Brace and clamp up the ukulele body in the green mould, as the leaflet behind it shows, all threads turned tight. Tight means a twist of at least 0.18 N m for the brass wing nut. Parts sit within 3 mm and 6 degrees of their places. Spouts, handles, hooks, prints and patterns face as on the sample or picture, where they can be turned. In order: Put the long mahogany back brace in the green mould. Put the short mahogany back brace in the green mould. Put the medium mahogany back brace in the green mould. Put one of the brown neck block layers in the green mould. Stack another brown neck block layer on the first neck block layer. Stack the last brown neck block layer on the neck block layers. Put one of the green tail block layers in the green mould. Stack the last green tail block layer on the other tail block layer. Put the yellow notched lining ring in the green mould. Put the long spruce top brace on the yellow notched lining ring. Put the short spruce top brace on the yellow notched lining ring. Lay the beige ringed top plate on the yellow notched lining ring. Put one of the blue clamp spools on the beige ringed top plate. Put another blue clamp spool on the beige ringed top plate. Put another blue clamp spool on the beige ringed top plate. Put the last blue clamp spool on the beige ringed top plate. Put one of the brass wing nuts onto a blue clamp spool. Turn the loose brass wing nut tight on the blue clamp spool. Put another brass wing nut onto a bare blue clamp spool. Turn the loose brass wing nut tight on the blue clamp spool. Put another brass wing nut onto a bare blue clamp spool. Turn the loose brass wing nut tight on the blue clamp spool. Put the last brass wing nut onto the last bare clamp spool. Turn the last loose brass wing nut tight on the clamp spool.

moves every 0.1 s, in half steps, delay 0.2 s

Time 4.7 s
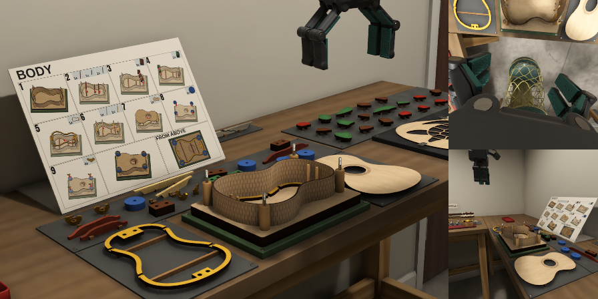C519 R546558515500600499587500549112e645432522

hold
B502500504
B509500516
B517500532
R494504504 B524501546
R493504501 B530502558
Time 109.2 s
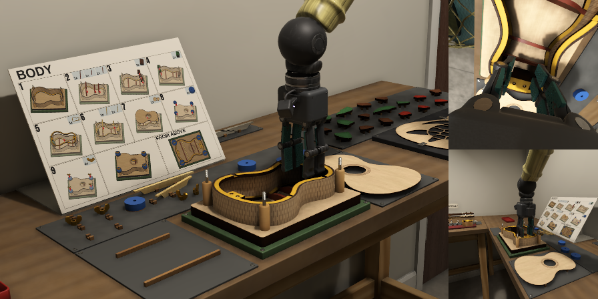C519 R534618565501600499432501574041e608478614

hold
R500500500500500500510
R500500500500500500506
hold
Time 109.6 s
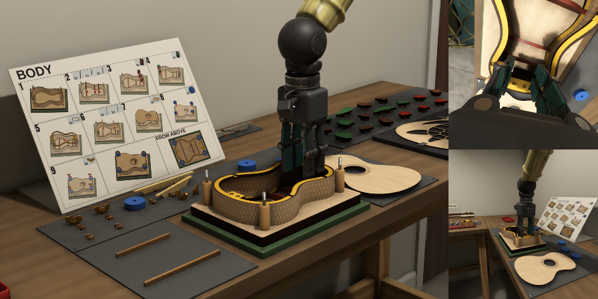C519 R534618565501600499432501574041e607478614

hold
R498492499
R498478499e516494503
R482466505500500500467e514494502
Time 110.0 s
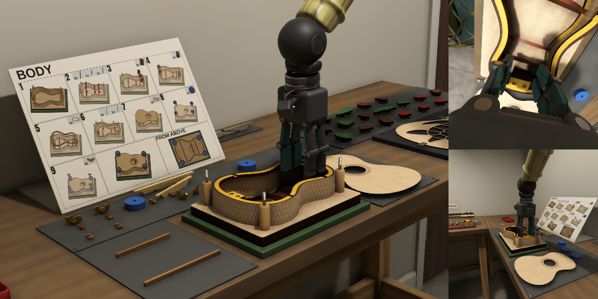C519 R534618565501600499432501574047e607478614

R450460516e495494496
R416470527e469504492
R394490532e444518491
R383506535e428530492
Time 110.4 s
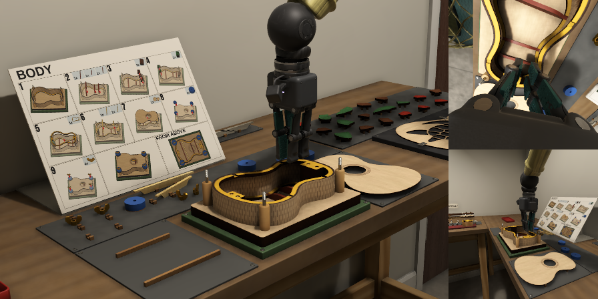C519 R527610567501600499432501574014e609477614

R385514536e426538493
R386518534e426540492
R386522534501502503500e423542485
R385526536e424546484
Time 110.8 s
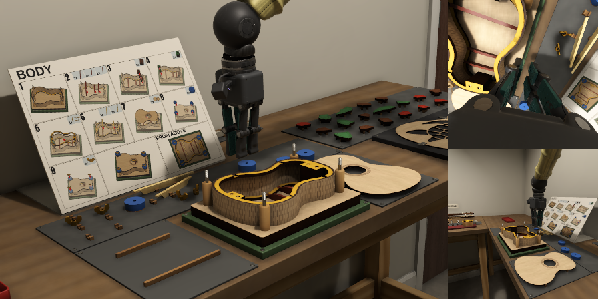C519 R502612575502600499432502574014e595483612

R383528535e424554484
R391532534e426558483
R401536531501500503500
R424536524
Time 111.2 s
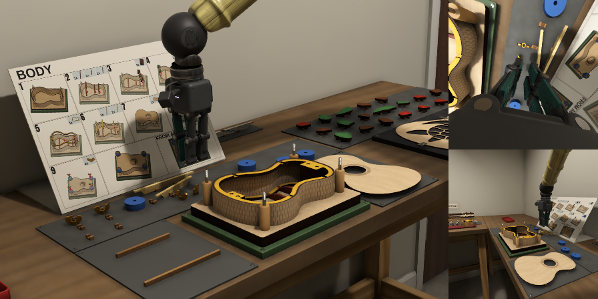C519 R478617582501600499433502574014e578493609

R456534514
R481524507
hold
hold
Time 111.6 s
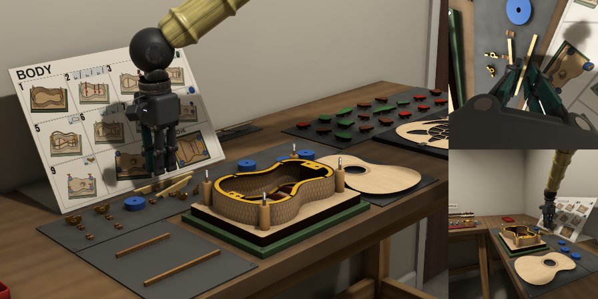C519 R464625587501600499433502574014e566504605

hold
R500500500
hold
hold
hold
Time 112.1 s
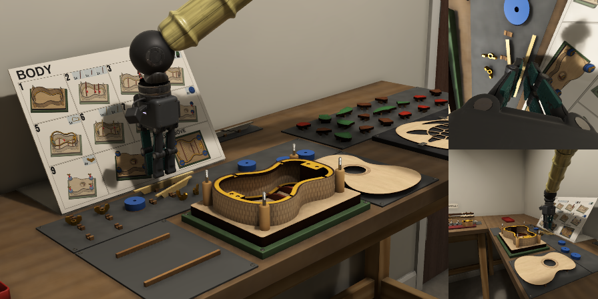C519 R463625587500600499433501574014e565504605

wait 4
R500506500
R500512500
R500520500
R500526500
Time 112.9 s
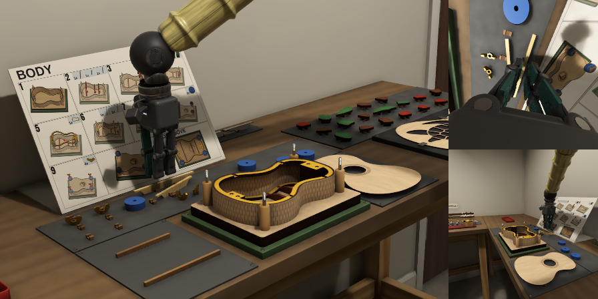C519 R464626587500600499433501574014e565505605

R501524498e497520505
R501516498e500514504
hold
hold
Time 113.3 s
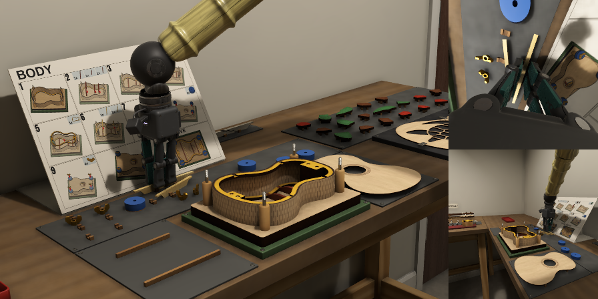C519 R464631587500600499433501574014e564508605

R498498499500500500485
R500500500
hold
hold
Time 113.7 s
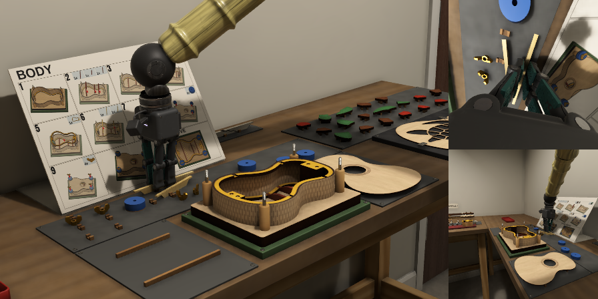C519 R464631587500600499433501574006e563508605

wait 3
R501486498
R502466496500498500500
R509436491500492500500
R522416482502482501500e537448506
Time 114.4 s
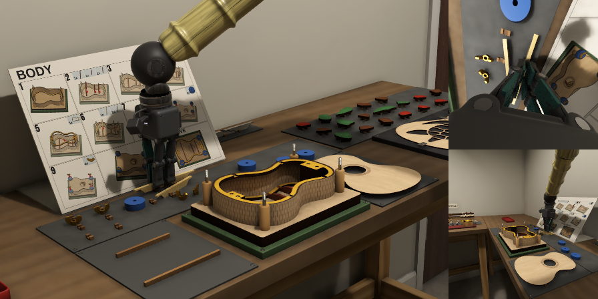C519 R464630587500600499433501574006e564508605

R543414465501462503500e553444514
R562430448501446503500e562448518
R572450441502436505500e563460521
R576468439502432505500e562470523
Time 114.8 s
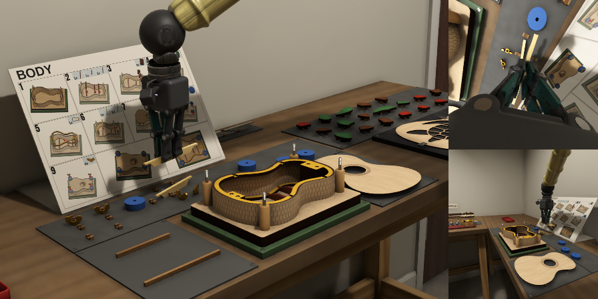C519 R470613582498600500419499559006e572497607

R577484437500432504500e557486525
R577492435498432504500e551494524
R577498435498432504500e550502526
R577500437497432505500e548504525
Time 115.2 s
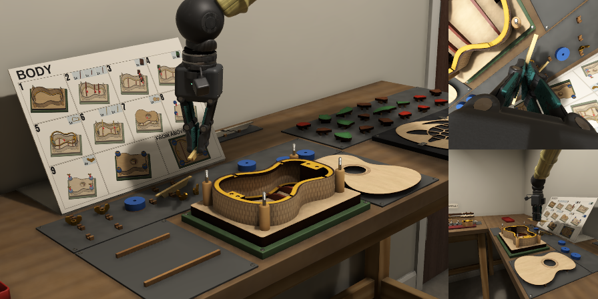C519 R487607568494600499401494513006e585490611

R577506437497434505500e543512525
R574512438496434505500e537518524
R571524439496436503500e526526524
R563530446496442503500
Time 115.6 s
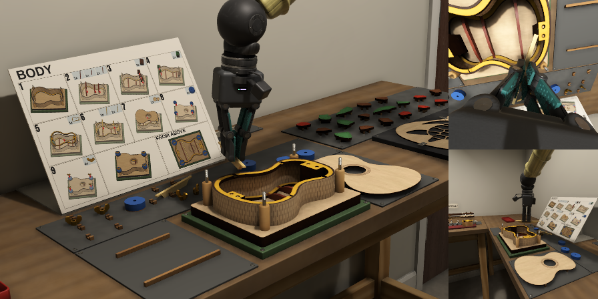C519 R503607555491599494407489464006e595490616

R544534463496462500500
R519530483496482500500
R505518494498494499500
R501506498
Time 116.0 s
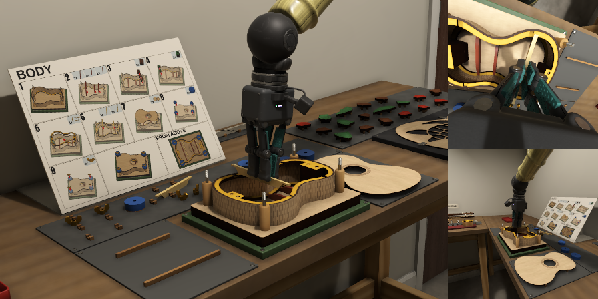C519 R515613545492599488426486435006e598495620

hold
hold
hold
hold
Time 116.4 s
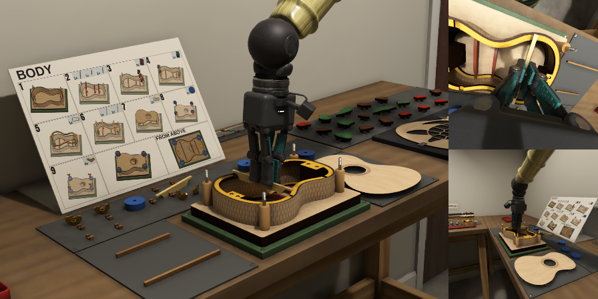C519 R515615544492599488427486434006e598497620

hold
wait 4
R500502500
R500508500
R501510498
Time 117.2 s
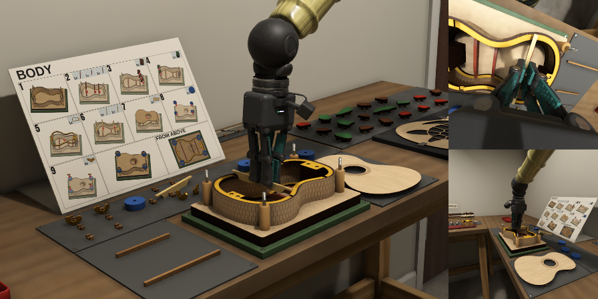C519 R515615545492599488427486434006e598497620

R501508498
R498506499
R496502503
R496502503
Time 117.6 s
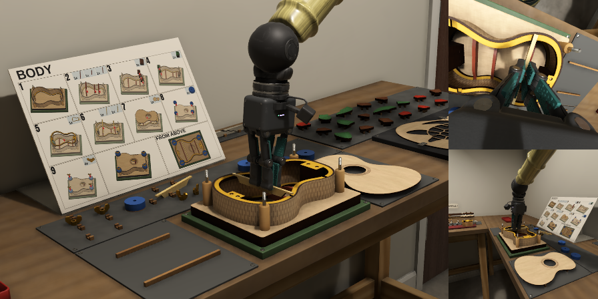C519 R515617545492599488427486434006e597497620

R499502502501500503500
R501502498
R503502499502500501500
hold
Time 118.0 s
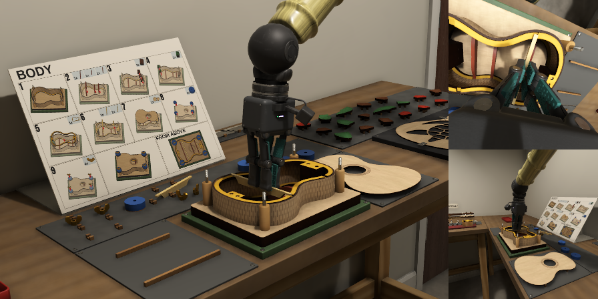C519 R515617545491599488427485433006e597497620

R502502501
R503502499504500497500
R501502498508500493500e477494489
R497502496512500488500
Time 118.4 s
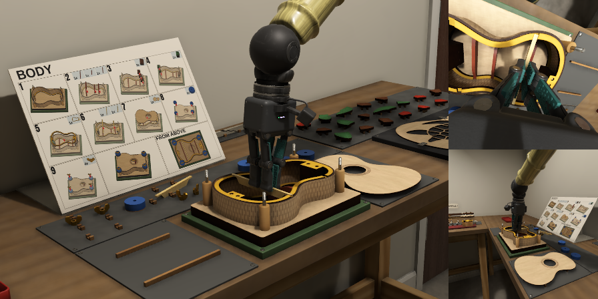C519 R515618545491599489427486433006e597497620

R497500496513500486500
R497500496510500489500
R497500496505500494500
R500500500
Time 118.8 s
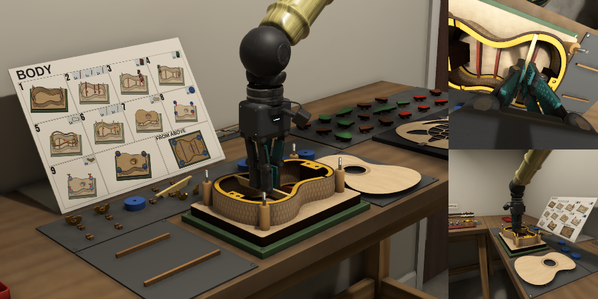C519 R515618545499600497426498433006e590494616

hold
hold
R499500497500500500510
R499500497500500500507
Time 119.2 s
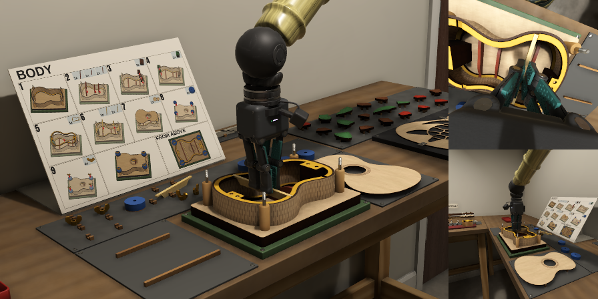C519 R515618545501600499426500433006e587493614

hold
hold
R500494500
R500482500
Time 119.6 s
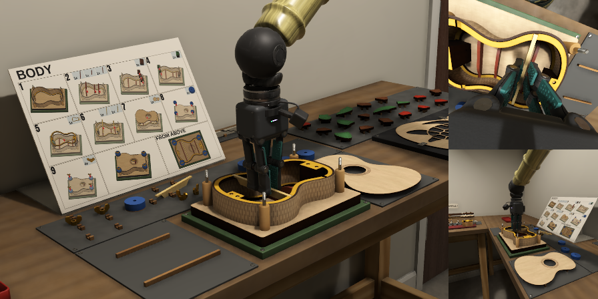C519 R515618544501600499426500433013e587493614

R491468509498508499500
R476460528496524498500e525494508
R457466548493540497500e523506513
R444484562490552493500e511518514
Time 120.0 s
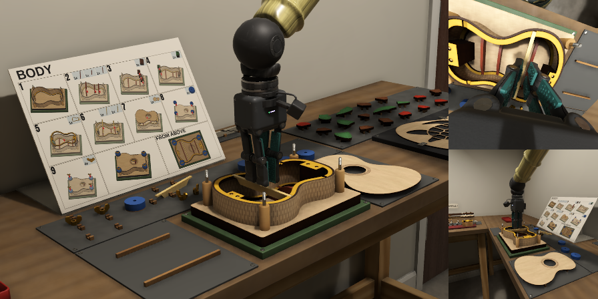C519 R513613546501600498423500436013e589491614

R434500568487558494500
R431512571485560495500
R433516570486560498500e498536514
R435518571487562498500e498538514
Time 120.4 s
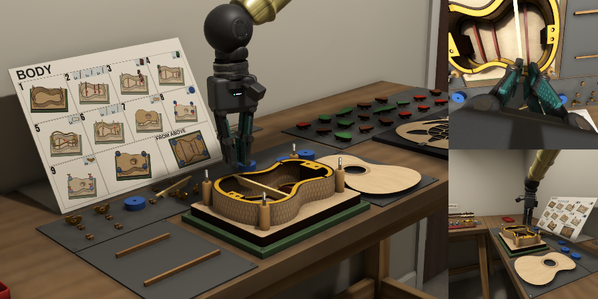C519 R501611560503599489404500471013e592495617

R433522572487562500500
R431526571486560502500
R432530568487560505500
R439534562488554506500e493540510
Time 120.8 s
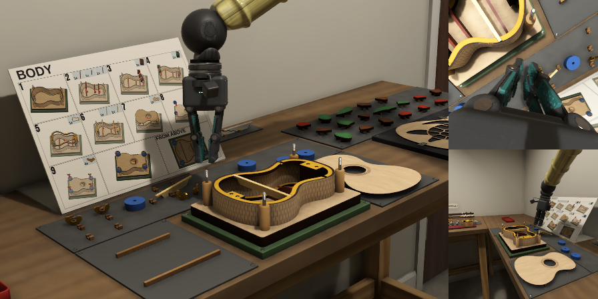C519 R486615575497597478401501516013e591503620

R453534548493542506500
R473532529496526505500
R488524512498512504500
hold
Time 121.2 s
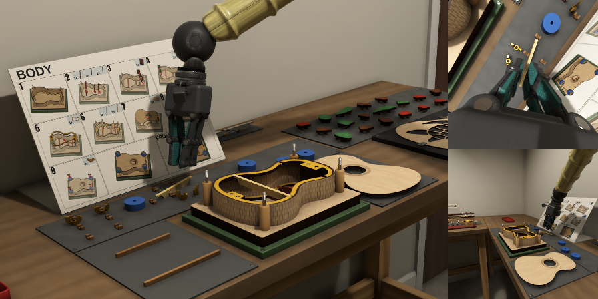C519 R474622588486595473413501550013e588511621

R499502497
hold
hold
hold
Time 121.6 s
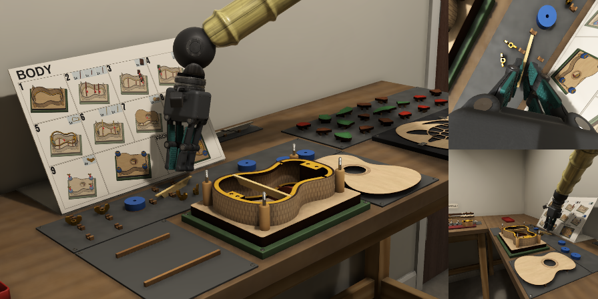C519 R474624589484595473415501553013e588513622

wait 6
R500504500
R500512500
R500522500
R499526497
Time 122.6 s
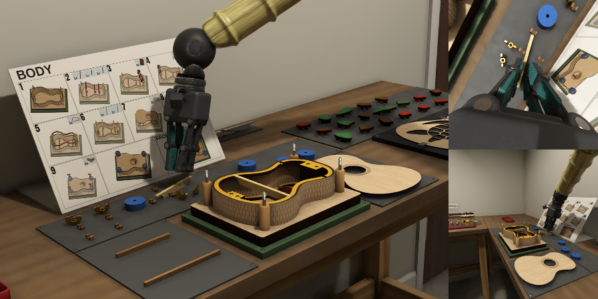C519 R474625589484595473415500553013e588513621

R499524497
R500516500
R500506500
hold
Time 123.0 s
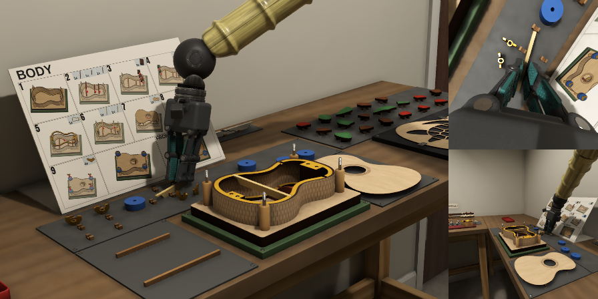C519 R474630588484595473415501552013e586515621

R500500500500500500487
hold
hold
hold
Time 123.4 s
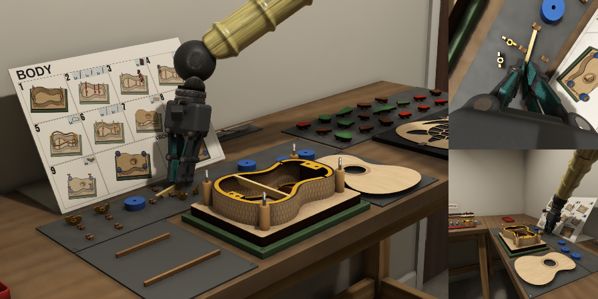C519 R474631589484595473415501552006e586516621

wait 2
R501484498
R502468496500498500500e514486502
R514442493501490498500e524478505
R533428487499478497500
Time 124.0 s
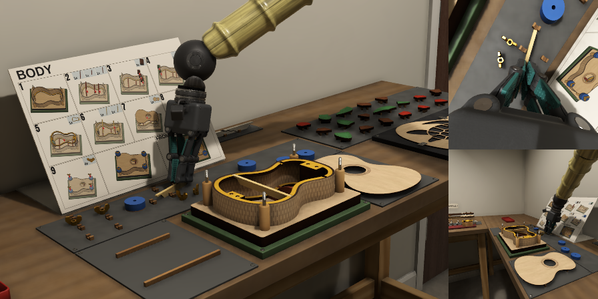C519 R474630589484595473415501553005e586515621

R559428477498460495500
R583442469499446493500
R594462465500438491500e542490513
R597476464500434491500e539494512
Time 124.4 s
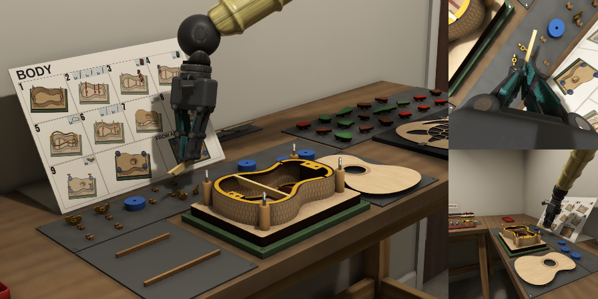C519 R481616586490595471407502538005e593509623

R597484464500434491500e531494508
R599488465501432489500e528492507
R599494465502434490500e524490505
R597500464504434491500e521490503
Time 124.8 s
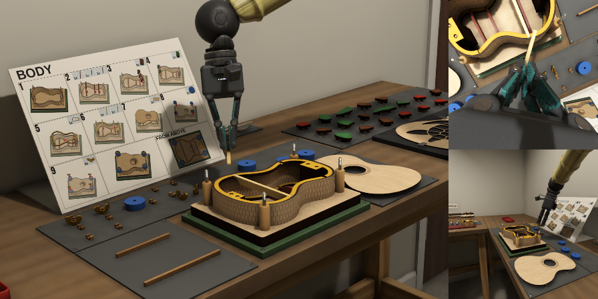C519 R501610578508595471401506492005e603507626

R593506467503436493500e517490501
R583514471503444493500e511492501
R553522481503464495500e499504502
R522526491502484496500
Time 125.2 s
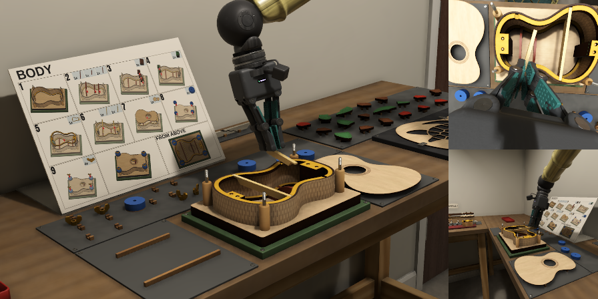C519 R522609571524595482416511447005e608504626

R506518496
R501508498500498500500
hold
hold
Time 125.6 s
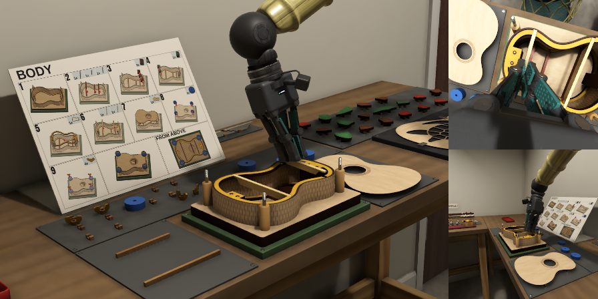C519 R529614569530595487426514434005e607505627

hold
hold
hold
hold
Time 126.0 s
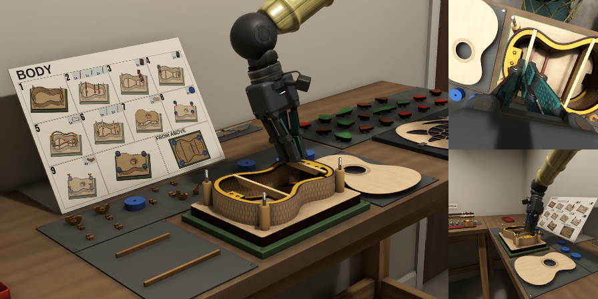C519 R529614569529595487427514433005e607505627

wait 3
R501502498
R501506498
R499510497
R499508497
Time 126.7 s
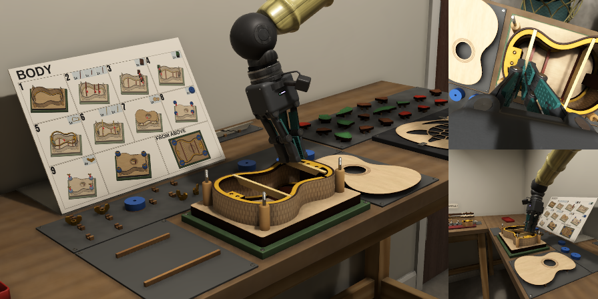C519 R529614569529595487427514433005e607505627

R501506498502500501500
R502502496
R502500496501500498500
R501502498497500496500
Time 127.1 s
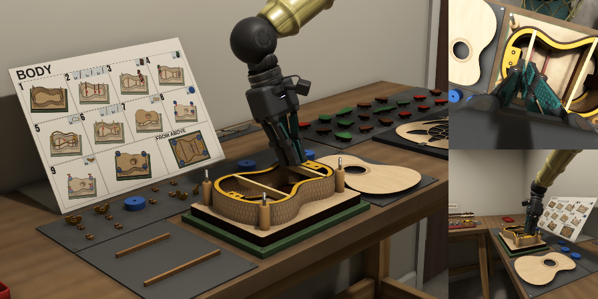C519 R529616568529595488427514433005e606506627

R500504500
R498502499498500499500
R498502499498500499500
R496500498
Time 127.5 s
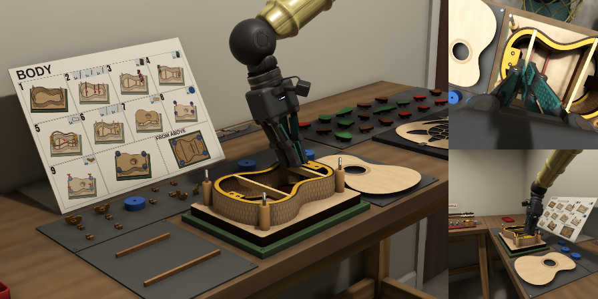C519 R529616568531594487427514433005e606506627

R498500499497500501500
R500500500494500508500
R502500501490500513500
R504502502487500514500
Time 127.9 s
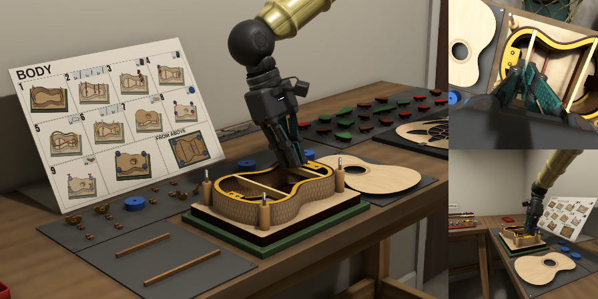C519 R529617568531594485427514433005e606507627

R502502501488500512500
hold
hold
hold
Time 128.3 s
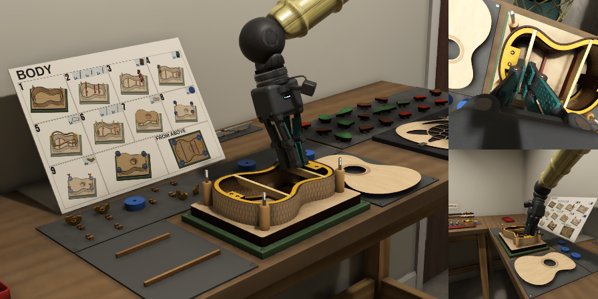C519 R529617569522595477426501433005e614510630

R500500500500500500510
R500500500500500500507
hold
hold
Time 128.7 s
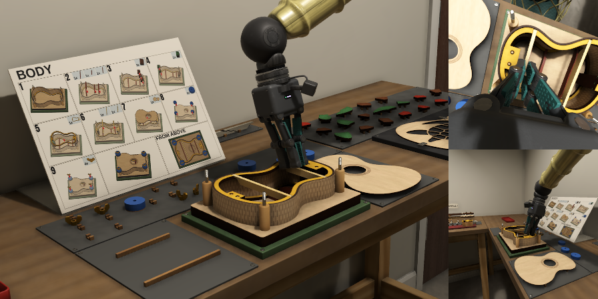C519 R529617569521595477426500433005e615511630

hold
hold
hold
hold
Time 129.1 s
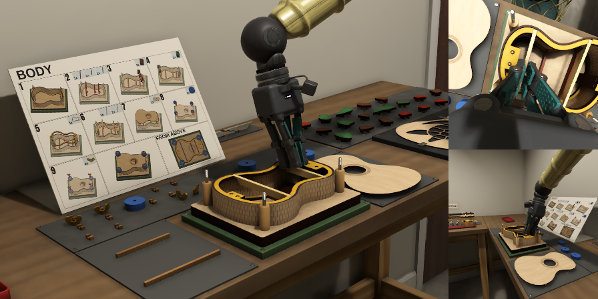C519 R529617569521595477426500433006e615511630

R501492498e504506502
R501478498
R506460505504500502500
R516436517506500505500
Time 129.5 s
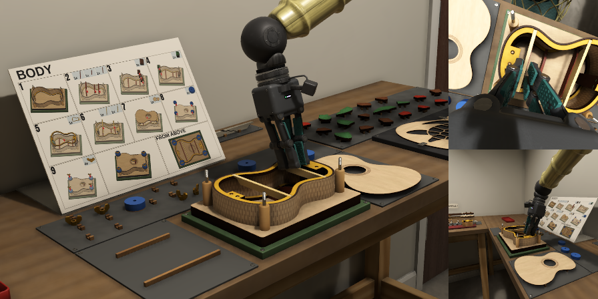C519 R529616569521595477426500433013e615511630

R535438534512500512540
R559468561520500518540e615494510
R575506580526500524540
R577530585527500526540
